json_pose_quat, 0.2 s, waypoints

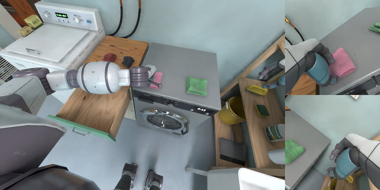R 630 -439 1081, 16 3 -99, 97 18 17, 27, tips 21 34 153, 30 82 154, 6 82 154. L 595 109 927, 17 1 -98, -98 0 -17, 40, tips 22 -28 153, 30 -88 154, 5 -88 154. Base. Head 17 58. Camera 140 20 1493, 50 15 -85, 30 -96 0
{"right": {"position": [0.630, -0.439, 1.081], "rotation": [0.052, 0.638, 0.766, 0.066], "gripper": 0.027, "thumb": [0.021, 0.034, 0.153], "index": [0.030, 0.082, 0.154], "middle": [0.006, 0.082, 0.154]}, "left": {"position": [0.595, 0.109, 0.927], "rotation": [0.064, -0.705, 0.703, -0.060], "gripper": 0.040, "thumb": [0.022, -0.028, 0.153], "index": [0.030, -0.088, 0.154], "middle": [0.005, -0.088, 0.154]}, "base": [0.000, 0.000, 0.000], "head": [0.300, 1.018]}

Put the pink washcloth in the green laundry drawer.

{"right": {"thumb": [0.021, 0.035, 0.153], "middle": [0.006, 0.081, 0.155]}, "left": {"position": [0.597, 0.107, 0.921], "rotation": [0.060, -0.706, 0.704, -0.058], "gripper": 0.047, "thumb": [0.022, -0.023, 0.153], "index": [0.030, -0.093, 0.154], "middle": [0.005, -0.093, 0.154]}, "head": [0.298, 1.017]}
